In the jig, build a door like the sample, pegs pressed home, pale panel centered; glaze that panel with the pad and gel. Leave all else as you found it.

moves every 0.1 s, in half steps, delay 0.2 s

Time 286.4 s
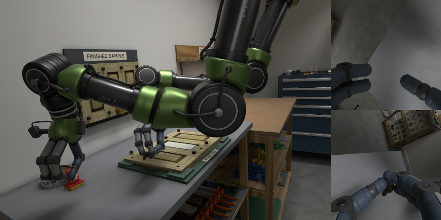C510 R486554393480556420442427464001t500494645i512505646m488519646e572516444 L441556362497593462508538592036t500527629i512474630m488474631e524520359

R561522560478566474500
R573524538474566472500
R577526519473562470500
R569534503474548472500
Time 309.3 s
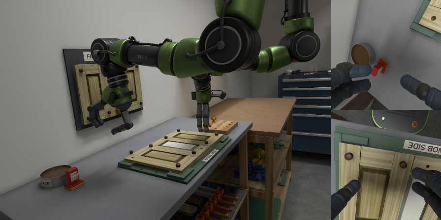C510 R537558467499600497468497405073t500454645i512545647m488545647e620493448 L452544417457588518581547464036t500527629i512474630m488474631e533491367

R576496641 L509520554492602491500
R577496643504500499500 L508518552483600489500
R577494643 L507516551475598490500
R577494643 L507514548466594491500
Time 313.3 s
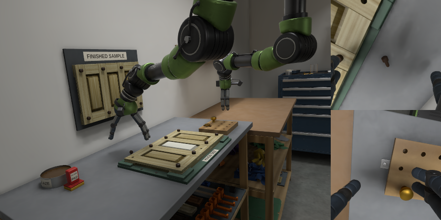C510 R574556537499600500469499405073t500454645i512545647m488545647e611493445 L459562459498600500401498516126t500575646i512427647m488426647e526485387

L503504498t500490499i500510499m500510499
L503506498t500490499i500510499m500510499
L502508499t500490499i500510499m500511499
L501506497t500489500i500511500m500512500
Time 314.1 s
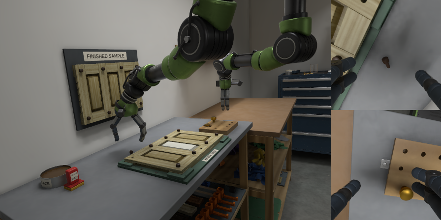C510 R574556537499600500469499405073t500454645i512545647m488545647e611493445 L459564459498600500401498516081t500550646i512451647m488452646e526485387

L502510499t500488500i500512500m500512500
L503510498t500488500i500512500m500512500
L503510498t500488500i500512500m500512500
L503508498t500495500i500504500m500503500
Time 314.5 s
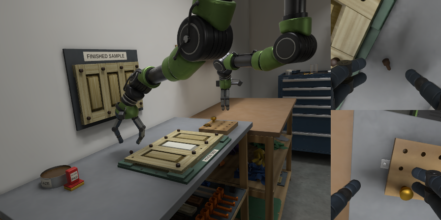C510 R574556537499600500469499405073t500454645i512545647m488545647e611493445 L460566459498600500401498516052t500535646i512466647m488467646e526485388

L501508497t500490497i500508498m500507498
L501506497t500497500i500503500m500503500
L501506497t500497500i500504500m500504500
L502504499t500496500i500503500m500503500
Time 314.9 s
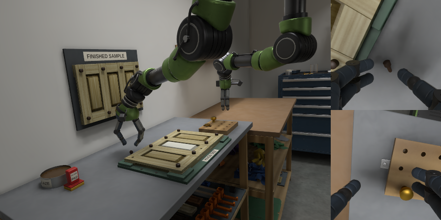C510 R574556537499600500469499405073t500454645i512545647m488545647e611493445 L460568458498600500401498516028t500523644i512477646m488477646e526485389

L502504499t500482493i500514496m500514496
L502504499t500497500i500503500m500502500
Lt500505502i500498501m500498501
hold
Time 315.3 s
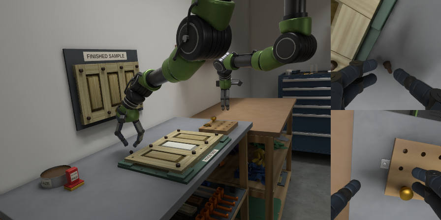C510 R574556537499600500469499405073t500454645i512545647m488545647e611493445 L460569459498600500401498516010t500512642i512485645m488485644e525484389

hold
hold
hold
L498512494501496502500
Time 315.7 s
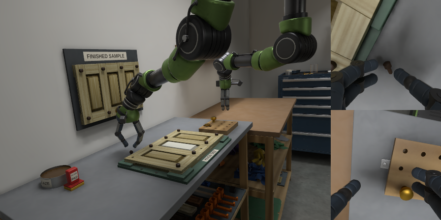C510 R574556537499600500469499405073t500454645i512545647m488545647e611493445 L460570459498600500401498516023t500521645i512480646m488481646e525484389

L496526493499492503500
L496534493500490500500
L497532495
L498526497500496500500
L501520497
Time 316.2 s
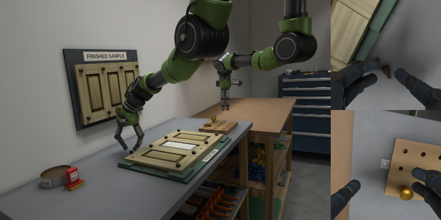C510 R574556537499600500469499405073t500454645i512545647m488545647e611493445 L459574458498600500401498512024t500521645i512480646m488481646e523483392

hold
L501504497
hold
L501502497m500499501
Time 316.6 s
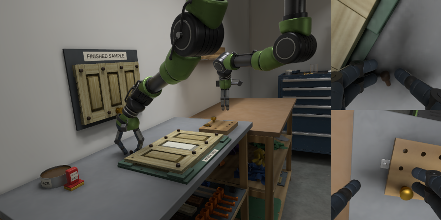C510 R574556537499600500469499405073t500454645i512545647m488545647e611493445 L459577458498600500401498511024t500521645i512480646m488481646e522482393

hold
Lt500496500i500503501m500502501
Lt500495500i500504501m500504501
Lt500495500
Lt500495500i500505500m500505500
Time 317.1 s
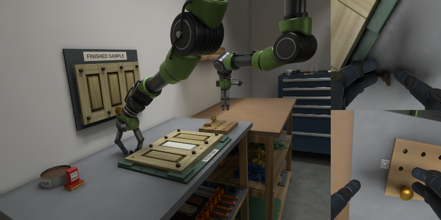C510 R574556537499600500469499405073t500454645i512545647m488545647e611493445 L459577458498600500401498511020t500518646i512481647m488481647e522481393

Lt500495500i500506500m500506500
Lt500495500i500506500m500506500
Lt500495500i500505500m500505500
Lt500499500i500506500m500501500
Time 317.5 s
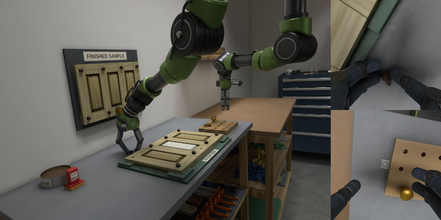C510 R575556537499600500469499405073t500454645i512545647m488545647e611493445 L459577458498600500401498511009t500513646i512487647m488486647e522481394

Lt500501500i500506500
Li500506500
Lt500497499i500500499m500502499
Lt500493498i500500499m500505499
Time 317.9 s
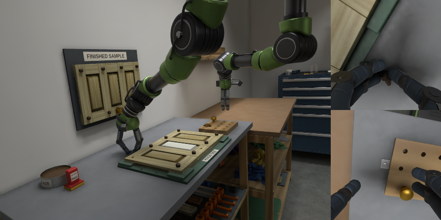C510 R574556537499600500469499405073t500454645i512545647m488545647e611493445 L459577458498600500401498511006t500513646i512493647m488486647e522481394

Lt500492497i500502498
Lt500494498m500505499
Li500502499
hold
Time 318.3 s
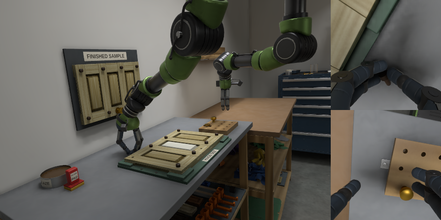C510 R574556537499600500469499405073t500454645i512545647m488545647e611493445 L459577458498600500401498511002t500510645i512495645m488486647e522481393

hold
L502502496
L501500494
L501496494
L502492496
L502488496
L502480499t500497499m500508497
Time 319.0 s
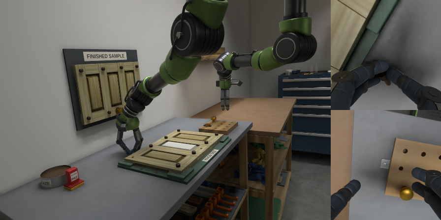C510 R574556537499600500469499405073t500454645i512545647m488545647e611493445 L459577458498600500401498511002t500509645i512495645m488485647e522482393

L501472497
L501468497
L501474497
hold
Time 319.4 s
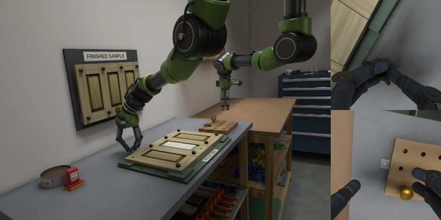C510 R574556537499600500469499405073t500454645i512545647m488545647e611493445 L459573458498600500401498511002t500510645i512495645m488486647e524483391

hold
hold
R501476497 L502472499
R501448497 L502442496497502499500
R501412497 L502402496492504498500
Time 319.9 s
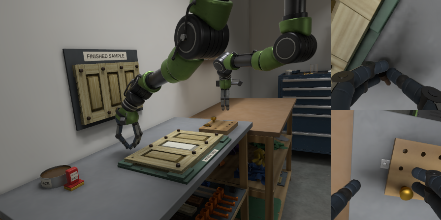C510 R574556537499600500469499405073t500454645i512545647m488545647e611493445 L459571458498600500401498511002t500510645i512495645m488486647e524484390

R501390497 L502376492481510496500
R502372499 L502358489461520492500
R500368500 L505354485440530489500
R498368501 L506356484426538489500
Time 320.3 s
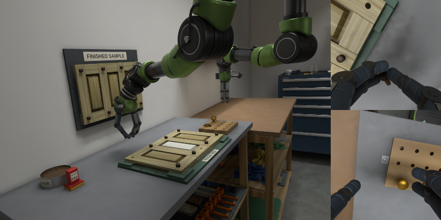C510 R574544537499600500469500405073t500454645i512545647m488545647e611493445 L459557457498600496401499513002t500510645i512495645m488486647e526485388

R498376501 L506362484421542492500
R500398500 L507386486432540495500
R501422497 L507412488446532497500
R502454496 L505448489468520499500
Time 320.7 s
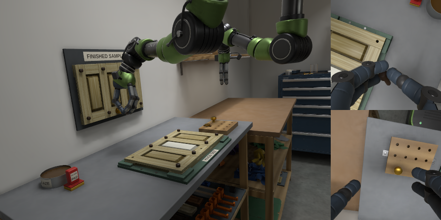C510 R574518538499600500469500405073t500454645i512545647m488545647e608493451 L460530454497588453407515533002t500510645i512495645m488486647e522478401

R501478494
hold
hold
L501500497
